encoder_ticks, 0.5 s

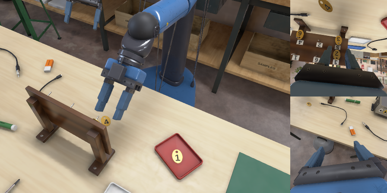R joints -22 -10 118 0 -62 160, 491 -51 111, 66 26 -71, 57 -79 24, 94. L joints 10 19 81 -1 -48 -2, 715 331 122, 77 15 -62, -16 99 3, 44. Torso joints 789. Base. Camera 918 618 574, -50 -42 -76, -64 77 0
1799,1929,3388,2047,1339,3873,94,2164,2260,2974,2042,1500,2030,44,789,0,0,2048

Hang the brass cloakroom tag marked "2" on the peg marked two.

1799,1929,3388,2048,1339,3873,94,2162,2278,2949,2045,1506,2050,45,789,0,0,2048
